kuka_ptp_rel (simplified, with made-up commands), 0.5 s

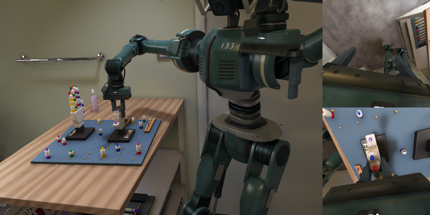R joints 113 82 -121 124 -93 81 -4, 347 -354 121, 1 0 -100, 71 -71 1, 25. L joints -3 120 23 105 124 -99 25, 352 386 373, 0 0 -100, 0 -100 0, 110. Torso joints 439. Base. Camera 891 771 552, -53 -78 -32, -81 58 -7

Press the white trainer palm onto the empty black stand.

R: PTP_REL {A1 0.16, A2 -0.24, A3 0.28, A4 -0.05, A5 0.19, A6 0.44, A7 0.09}
R: GRIP(37.7)
L: PTP_REL {A1 0.05, A2 -0.12, A3 -0.09, A4 0.12, A5 -0.10, A6 0.06, A7 0.04}
